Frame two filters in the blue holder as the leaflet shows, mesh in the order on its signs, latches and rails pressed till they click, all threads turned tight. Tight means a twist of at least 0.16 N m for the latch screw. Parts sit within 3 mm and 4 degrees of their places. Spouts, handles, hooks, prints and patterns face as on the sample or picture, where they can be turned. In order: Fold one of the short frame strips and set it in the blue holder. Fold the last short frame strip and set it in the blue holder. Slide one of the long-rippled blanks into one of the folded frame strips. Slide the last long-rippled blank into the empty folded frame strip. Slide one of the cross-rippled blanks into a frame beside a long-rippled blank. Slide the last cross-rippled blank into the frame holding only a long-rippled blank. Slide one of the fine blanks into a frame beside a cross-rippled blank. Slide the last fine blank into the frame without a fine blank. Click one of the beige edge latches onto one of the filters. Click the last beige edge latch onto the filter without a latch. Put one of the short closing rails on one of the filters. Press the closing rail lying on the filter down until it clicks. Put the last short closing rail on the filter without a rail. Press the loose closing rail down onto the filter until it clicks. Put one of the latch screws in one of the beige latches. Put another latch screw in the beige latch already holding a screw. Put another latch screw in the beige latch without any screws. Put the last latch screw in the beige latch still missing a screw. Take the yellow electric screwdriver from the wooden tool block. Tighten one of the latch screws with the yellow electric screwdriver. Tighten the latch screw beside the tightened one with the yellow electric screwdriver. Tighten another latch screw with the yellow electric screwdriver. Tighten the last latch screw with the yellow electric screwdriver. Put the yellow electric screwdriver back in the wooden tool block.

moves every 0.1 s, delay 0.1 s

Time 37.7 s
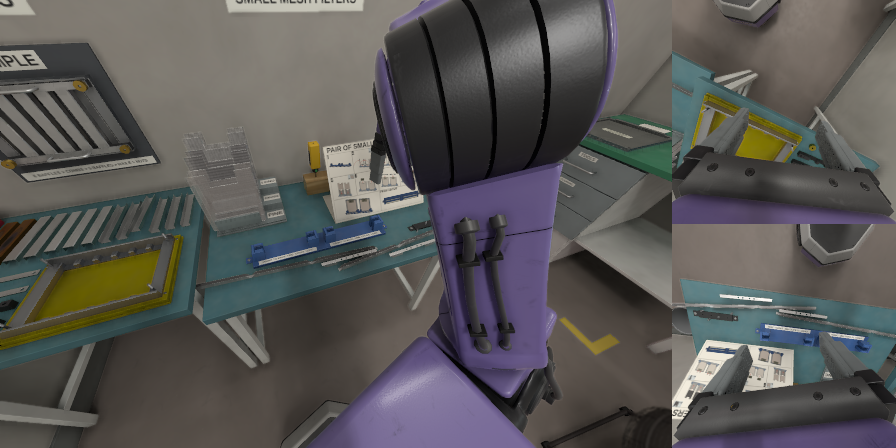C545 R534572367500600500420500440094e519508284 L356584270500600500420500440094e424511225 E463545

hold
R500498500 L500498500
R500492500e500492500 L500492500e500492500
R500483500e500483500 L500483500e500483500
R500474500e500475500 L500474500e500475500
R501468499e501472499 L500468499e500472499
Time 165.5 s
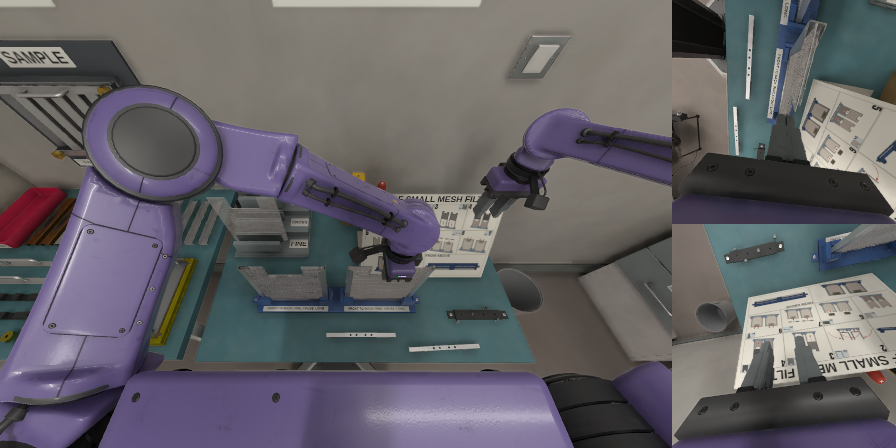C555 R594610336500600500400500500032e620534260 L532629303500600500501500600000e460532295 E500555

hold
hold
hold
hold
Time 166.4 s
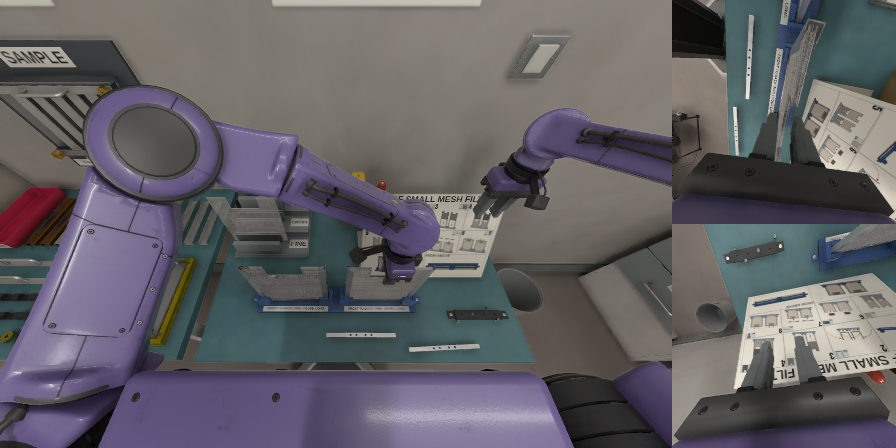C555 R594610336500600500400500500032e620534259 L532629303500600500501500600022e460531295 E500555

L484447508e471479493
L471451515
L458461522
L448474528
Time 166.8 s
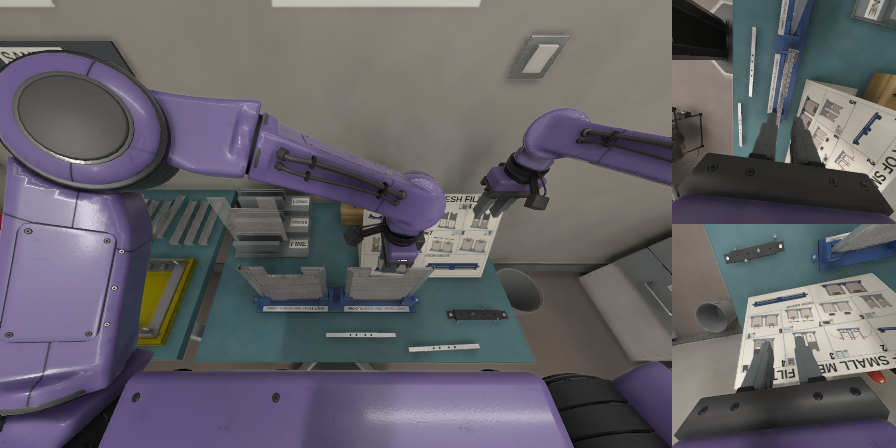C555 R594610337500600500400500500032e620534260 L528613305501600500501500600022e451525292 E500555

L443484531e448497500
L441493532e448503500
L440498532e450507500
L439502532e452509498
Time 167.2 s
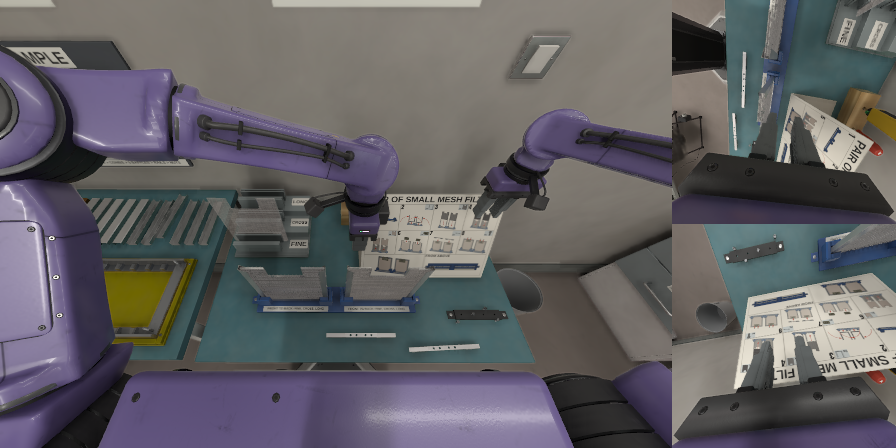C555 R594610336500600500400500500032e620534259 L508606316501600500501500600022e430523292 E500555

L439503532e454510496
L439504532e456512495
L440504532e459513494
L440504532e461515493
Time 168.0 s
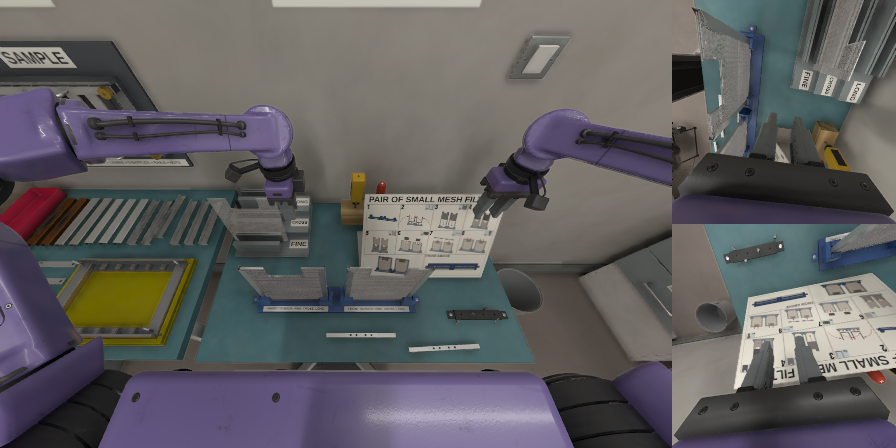C555 R594610336500600500400500500032e620534259 L468608338501600500501500600022e402532287 E500555

L441505532e477516493
L441506532e480517495
L442509531e482518497
L444517529e485520499
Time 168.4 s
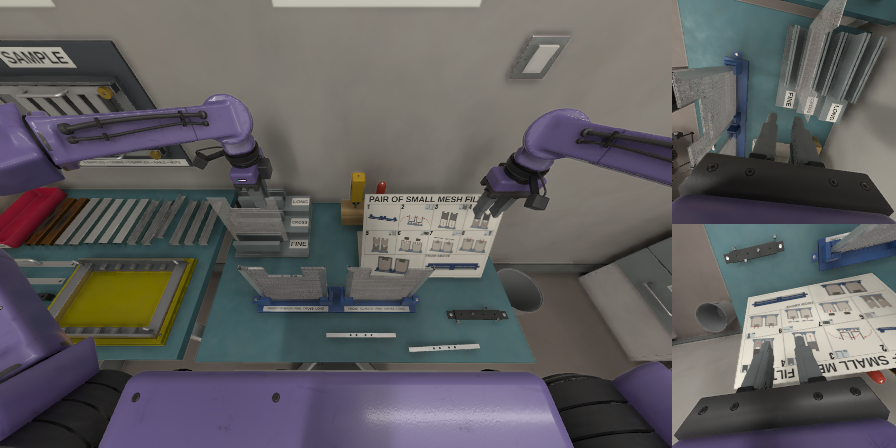C555 R594610336500600500400500500032e620534259 L448609349501600500501500600022e394538285 E500555

L450525526e489520502
L466536518e493521505
L483541509e497518507
L495533503e499513506
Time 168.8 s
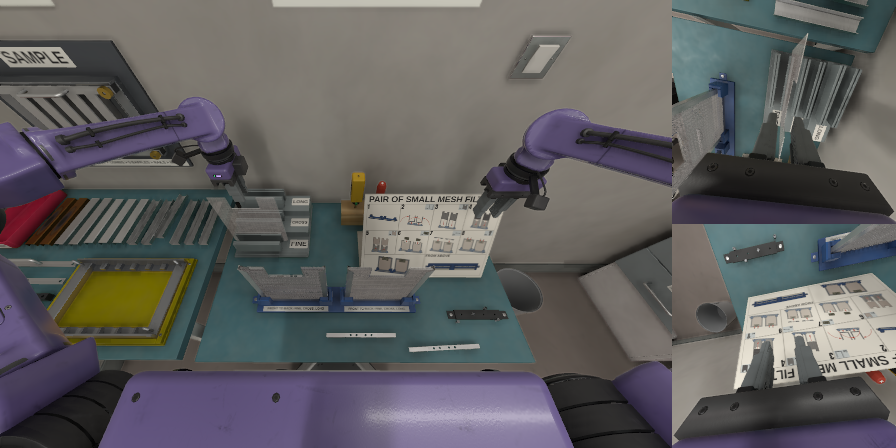C555 R594610336500600500400500500032e621534259 L433618357501600499501501600022e392545286 E500555

Le500506503
hold
hold
hold
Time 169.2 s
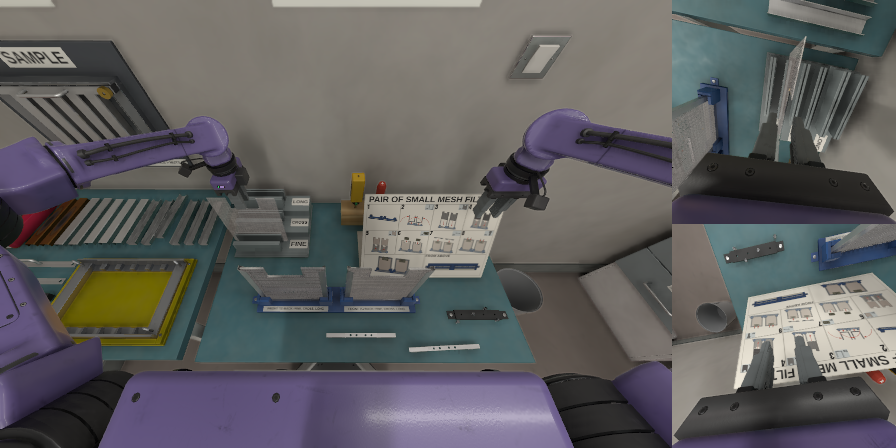C555 R594610336500600500400500500032e620534259 L432624357500600500501500600022e391546287 E500555

hold
L501507500
L501513500500500501500
L501516499
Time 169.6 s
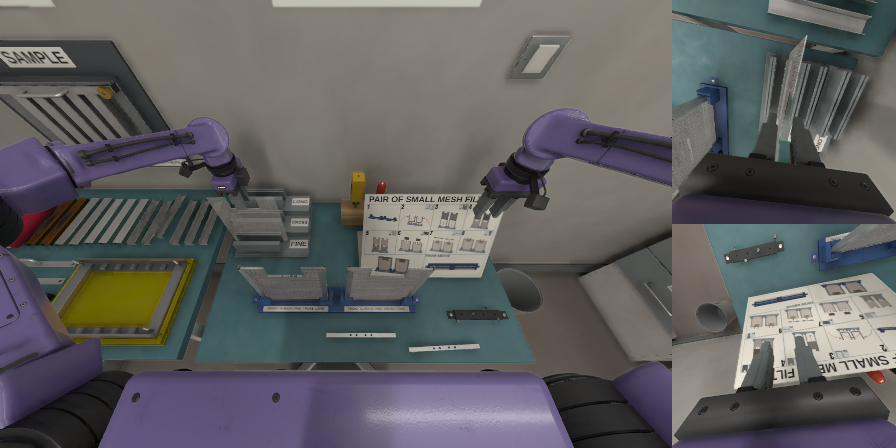C555 R594610336500600500400500500032e620534260 L432626357500600500501500600022e392547288 E500555

L500514500
L500513500
L500512500
hold
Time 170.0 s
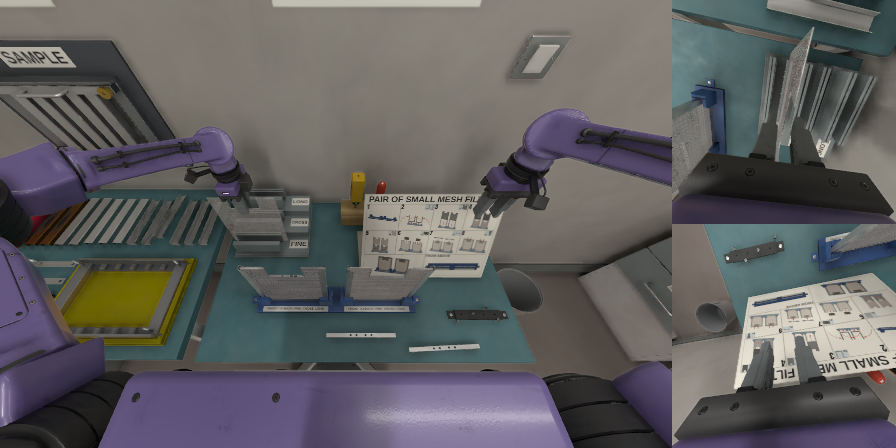C555 R594610336500600500400500500032e620534259 L432630357500600500501500600022e392548288 E500555

hold
L500501500
hold
hold
L500500500500500500478
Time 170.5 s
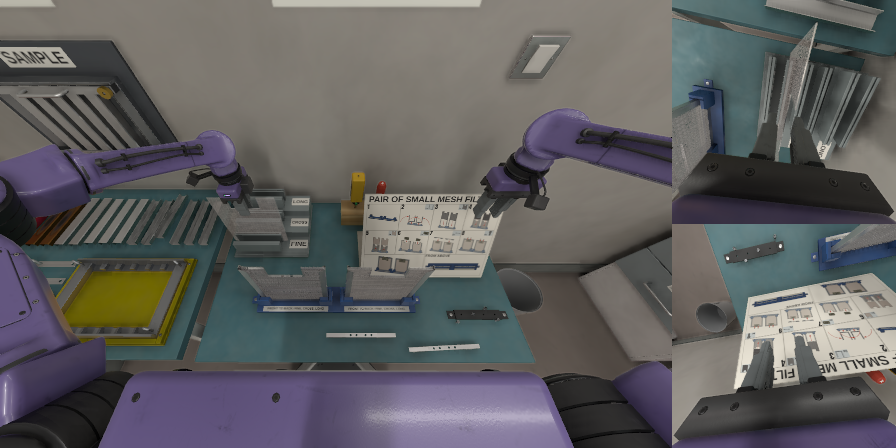C555 R594610336500600500400500500032e620534259 L432632357499600500501500600022e392549289 E500555

hold
hold
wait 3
L500483500
L500466500e497490493
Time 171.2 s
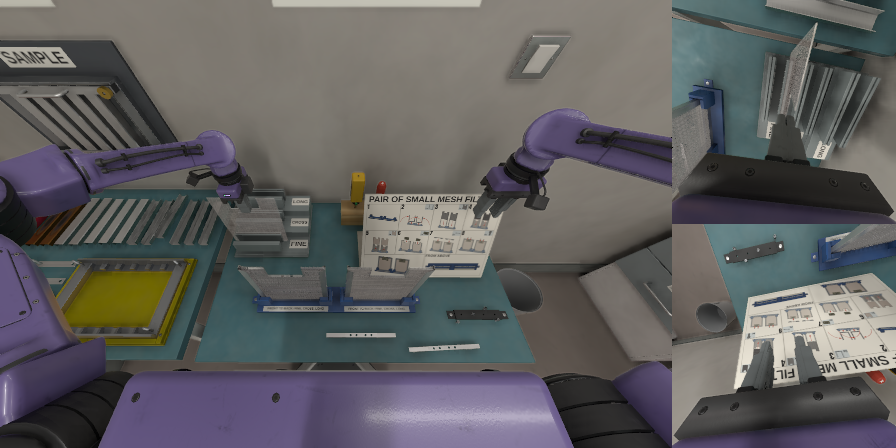C555 R594610336500600500400500500032e620534259 L432632357499600500501500600000e392548289 E500555

L500452500
L502448497
L509447486500500499500
L518448473
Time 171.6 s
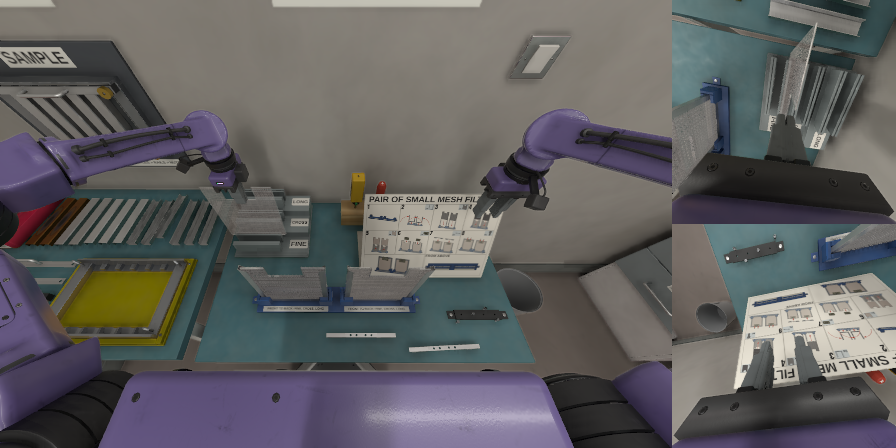C555 R594610336500600500400500500032e620534260 L433617357500600500501500600001e392542285 E500555

L525450462500500498500e492478476
L529452455e493479476
L530453452499500498500
L531455452
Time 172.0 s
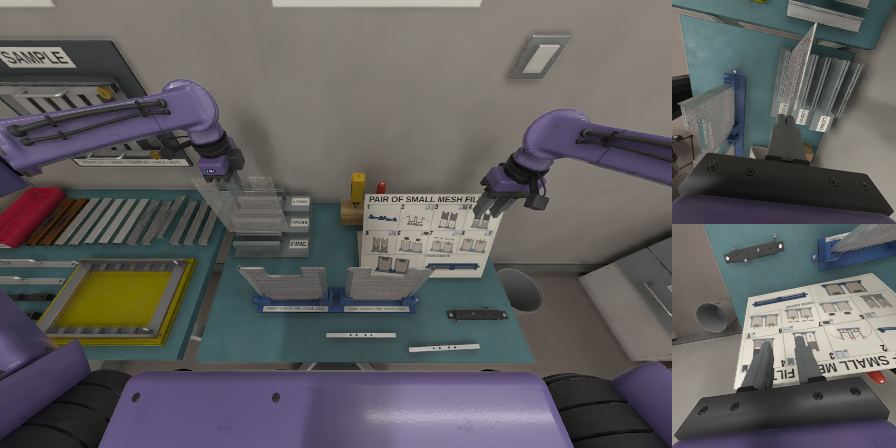C555 R594610336500600500400500500032e620534260 L441600344501600501501499600000e389535277 E500555

L532456452
L532456452499500499500
L532456451499500498500
L532456451e505479478
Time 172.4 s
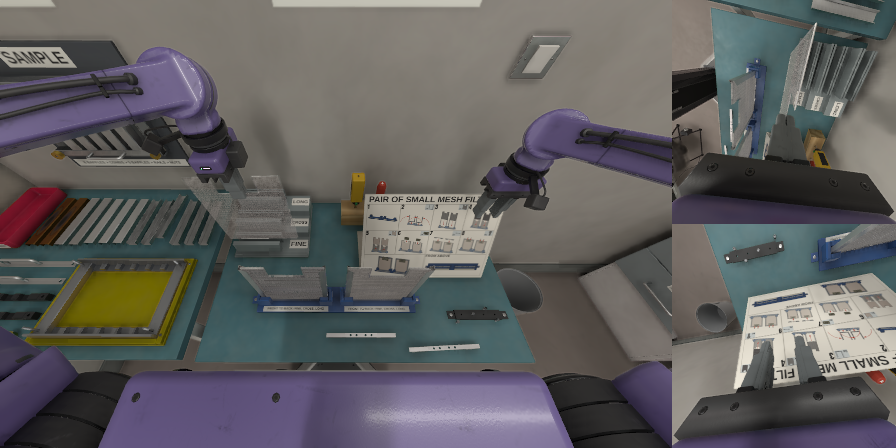C555 R594610336500600500400500500032e620534259 L450587331503600501501499600000e389529271 E500555

L532456450499500498500e504484482
L533457450e503491490
L534461450499500498500e503493494
L532467452e504495498
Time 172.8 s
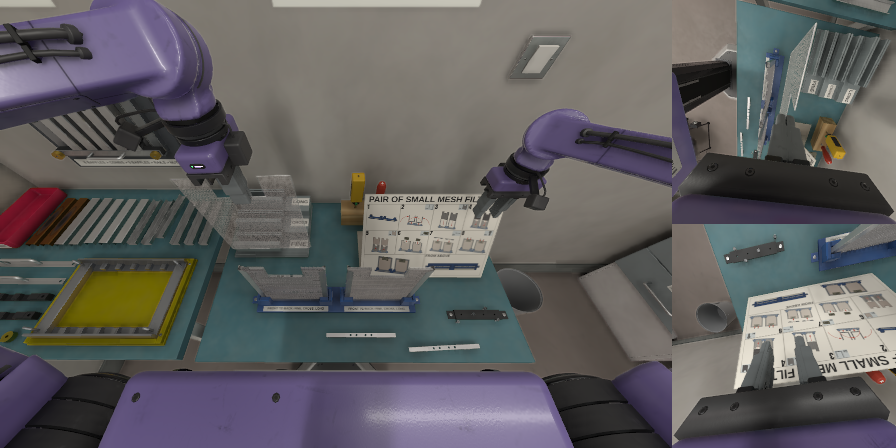C555 R594610336500600500400500500032e620534260 L462570312505600501501499600000e391522264 E500555

L523483465e502498501
L512499480499500499500
L504506493
L501506499
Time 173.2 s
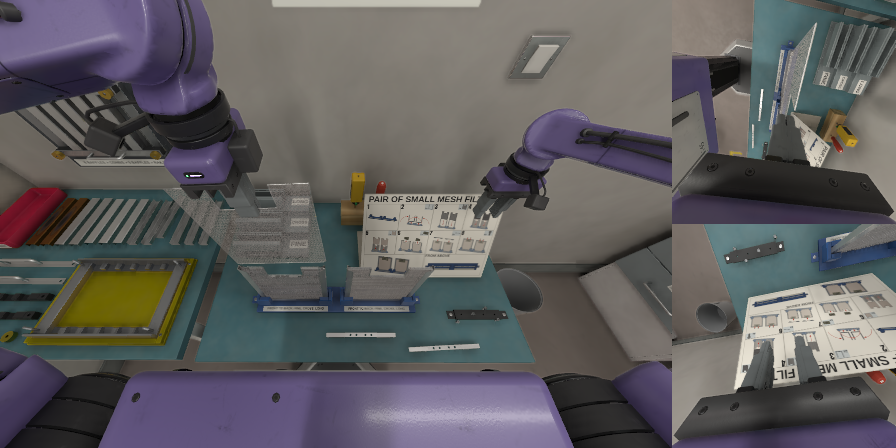C555 R594610337500600500400500500032e620534260 L468564302505600501501499600000e391522264 E500555

hold
hold
hold
hold
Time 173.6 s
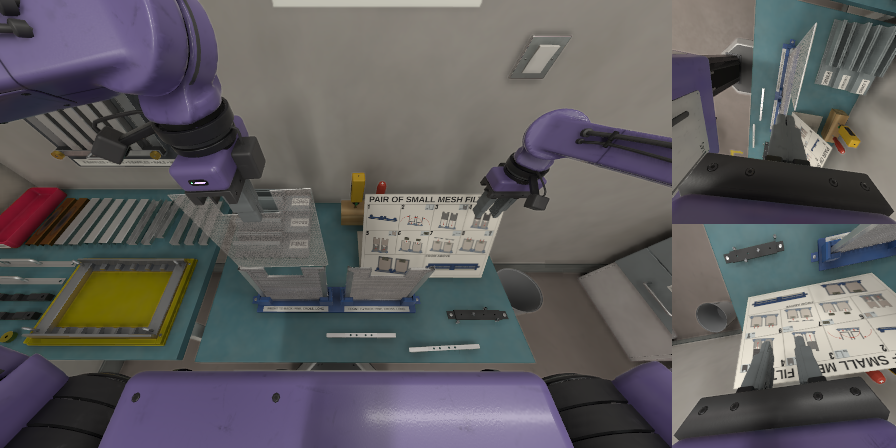C555 R594610336500600500400500500032e620534259 L469566301506600500501500600000e391522264 E500555

L500508500
L500516500
L501519500
L501516500
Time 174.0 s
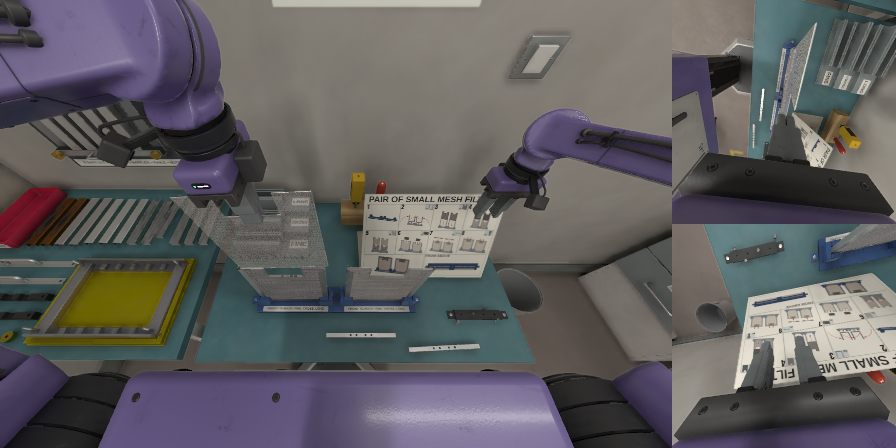C555 R594610336500600500400500500032e620534259 L469568301506600500501500600000e391523265 E500555

L501510503
L500505505
L500502507
L499500507
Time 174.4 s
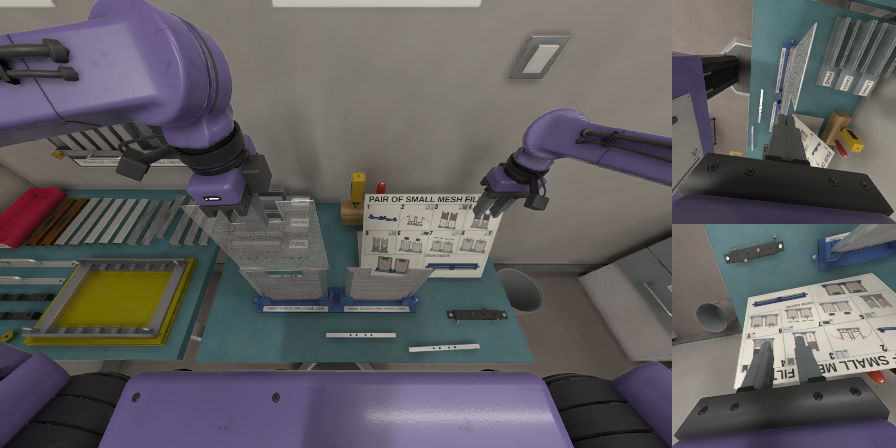C555 R594610336500600500400500500032e620534260 L469572302506600500501500600000e390524266 E500555

L496500505
L493500503
L491500501
L490500500
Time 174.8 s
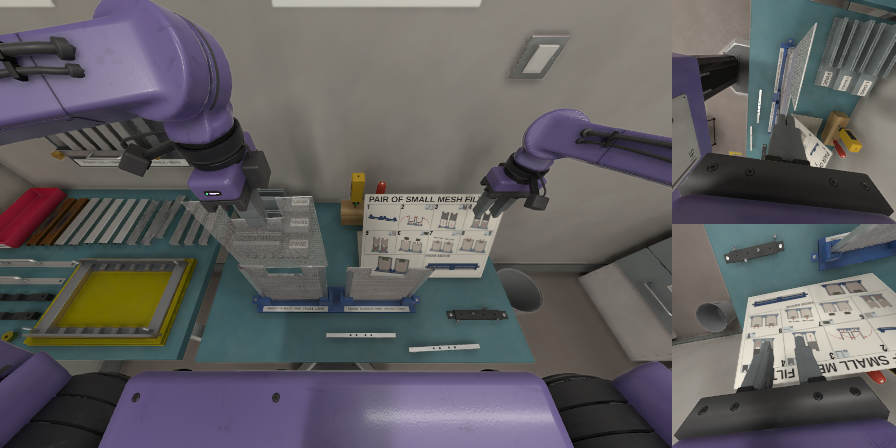C555 R594610336500600500400500500032e620534259 L468573304506600500501500600000e389525266 E500555

L492502500
L495505500
L498507500
L500509500
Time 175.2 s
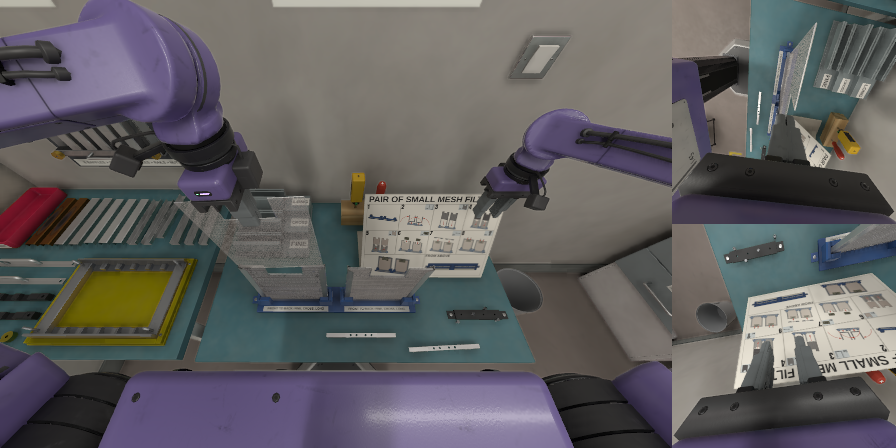C555 R594610336500600500400500500032e620534259 L466573304506600500501500600000e388526265 E500555

L503512499500500502500
L507516499500500504500
L510518498500500506500e513495513
L511518498500500506500
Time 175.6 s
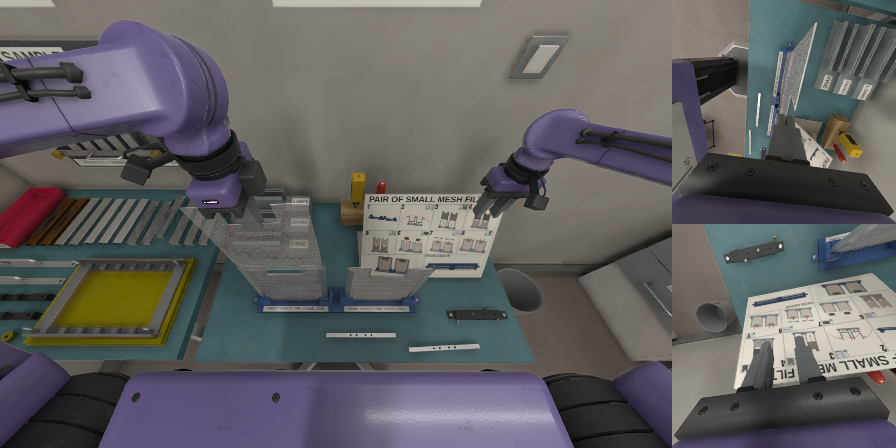C555 R594610336500600500400500500032e621534260 L467578304504600500501500600000e390525268 E500555

L508513499
hold
hold
hold
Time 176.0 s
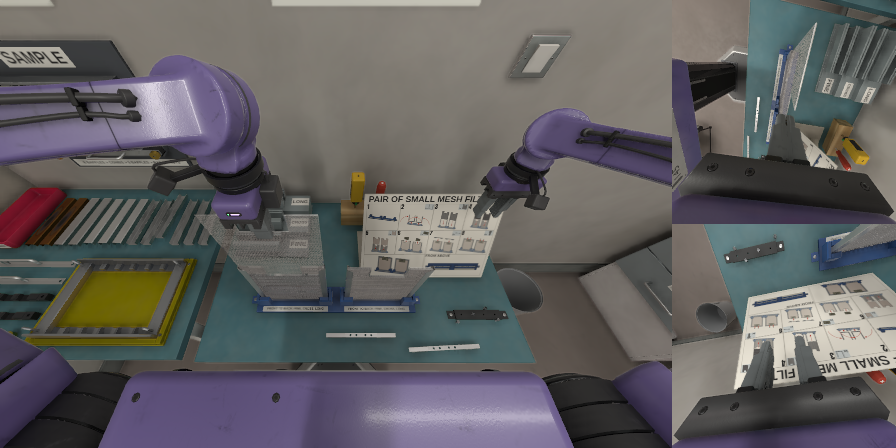C555 R594610336500600500400500500032e620534259 L469582303499600500501500600000e392524270 E500555

L500500500
hold
hold
L500523499
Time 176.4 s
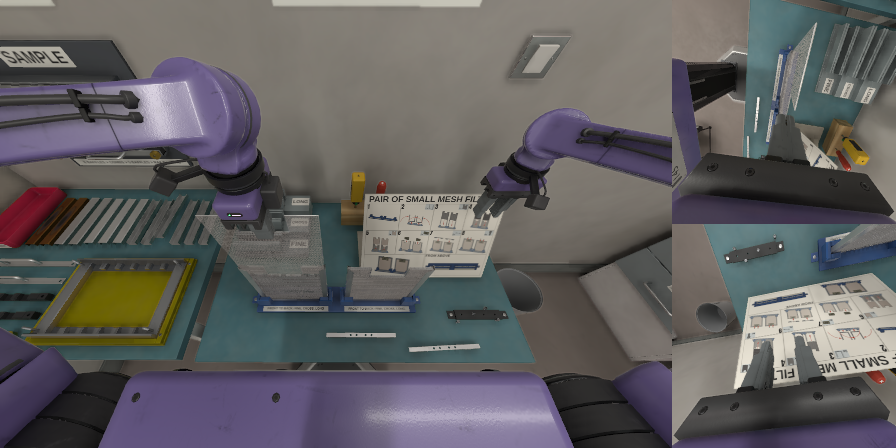C555 R594610336500600500400500500032e620534259 L469582303499600500501500600000e393525270 E500555

L500546498
L500565498e497520521
L500570499e499522524
L501571499e501524526
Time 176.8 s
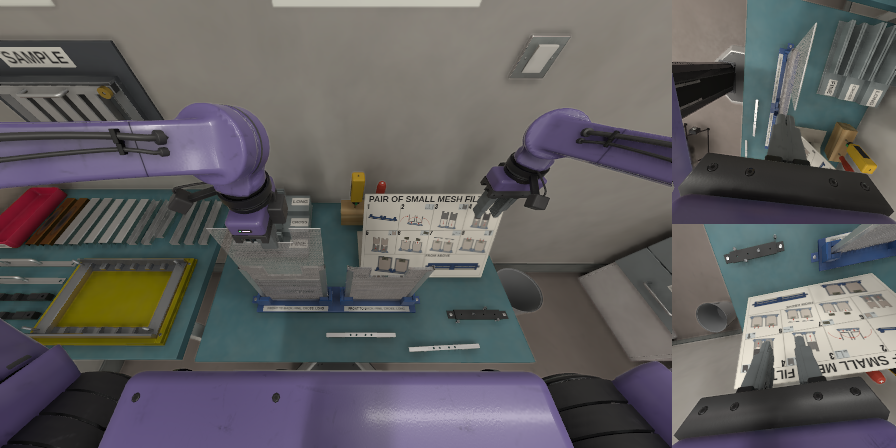C555 R594610336500600500400500500032e620534260 L469597303499600500500500600000e392530276 E500555

L500570499e504524525
L501564499e505524524
L500555499e506522521
L500542499e504517516
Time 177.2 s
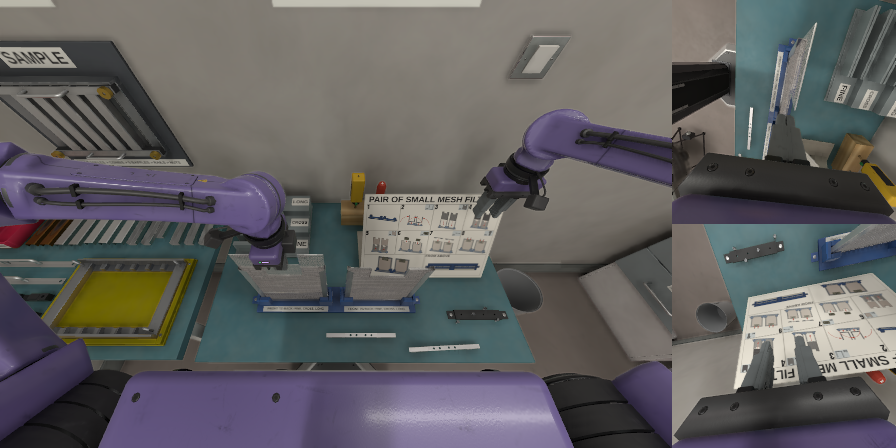C555 R594610336500600500400500500032e620534259 L470617303499600500500500600000e393536282 E500555

L500530499e504512512
L500517499e501507506
hold
L500502500
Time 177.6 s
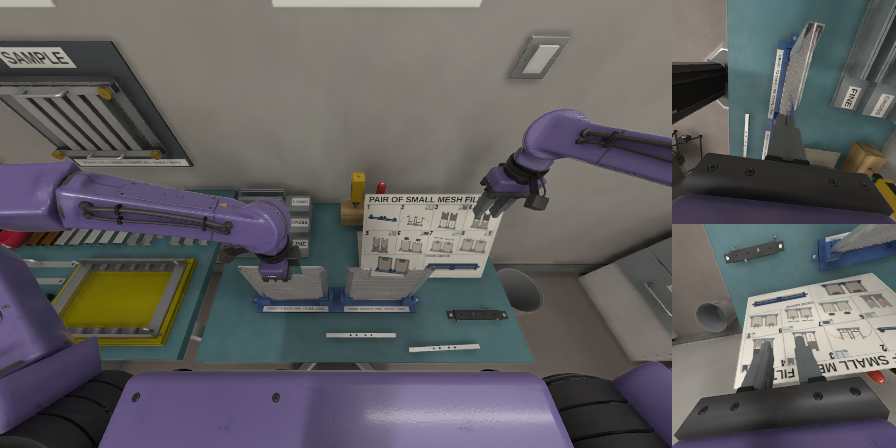C555 R594610336500600500400500500032e620534259 L470629303499600500501500600000e395541287 E500555

hold
hold
L500501500500500500522
hold
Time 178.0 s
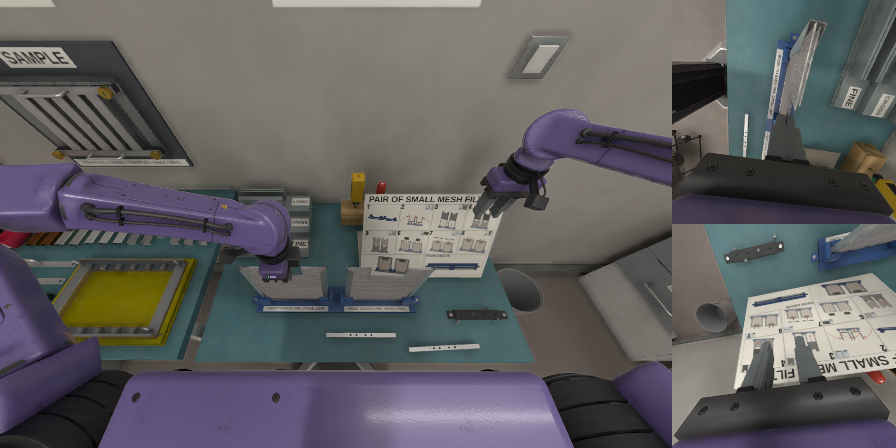C555 R594610336500600500400500500032e620534260 L470630303500600500501500600011e395541287 E500555

hold
hold
hold
hold
L500497500
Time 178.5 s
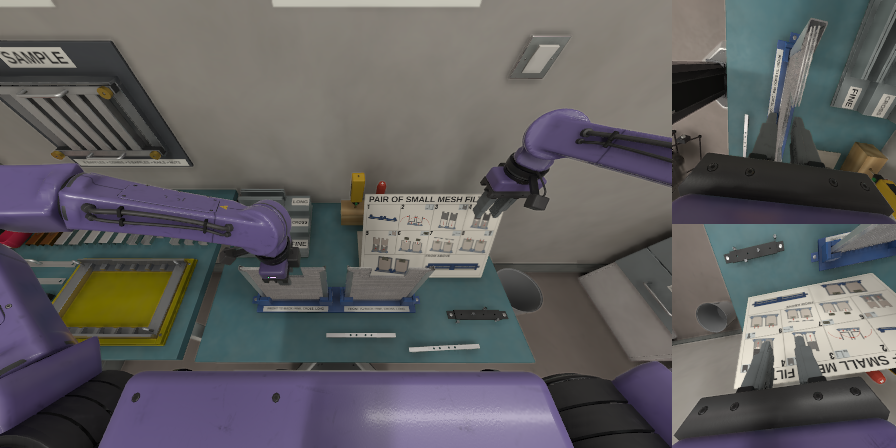C555 R594610336500600500400500500032e620534259 L470630303500600500501500600022e395541287 E500555

L500482500
L500464500
L500451500e494481481
L500449500e494482481
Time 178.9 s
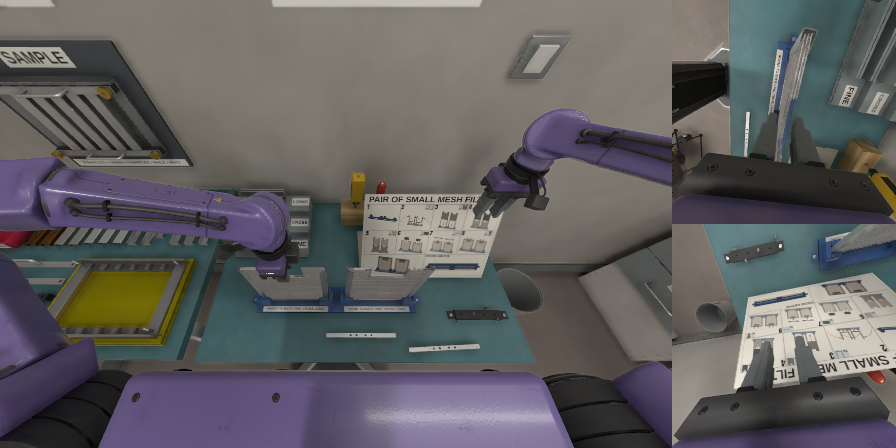C555 R594610336500600500400500500032e620534259 L470623303500600500501500600022e394539285 E500555

L500463500
hold
hold
hold
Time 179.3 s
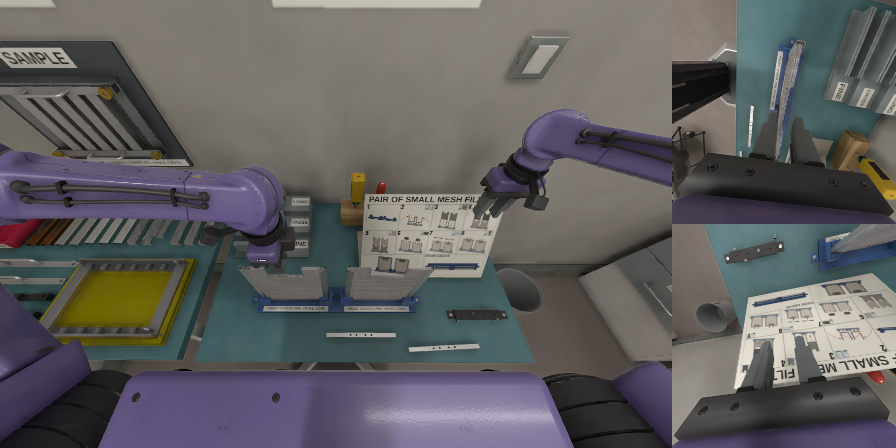C555 R594610336500600500400500500032e620534260 L470612303500600500501500600022e392534280 E500555

hold
hold
B504500500
B516500500
B532500500
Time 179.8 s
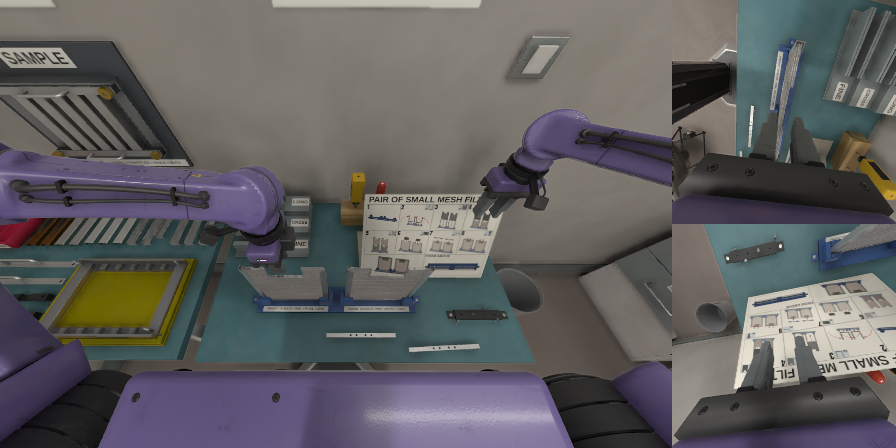C555 R594610337500600500400500500032e620534262 L470611303500600500501500600022e392534282 E500555

B546500500
B553500500
B553500500
B545500500
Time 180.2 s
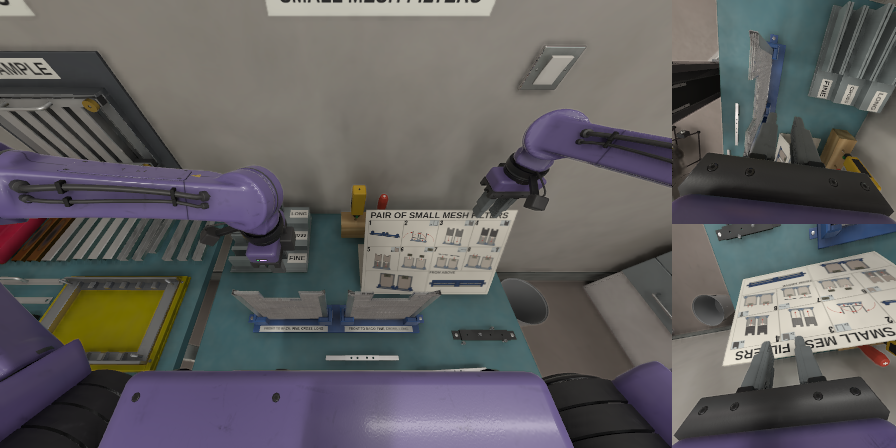C555 R594610336500600500400500500032e620534259 L470612303500600500501500600022e392534280 E500555

R500498496500500500500 B531500500
B514500500
hold
hold
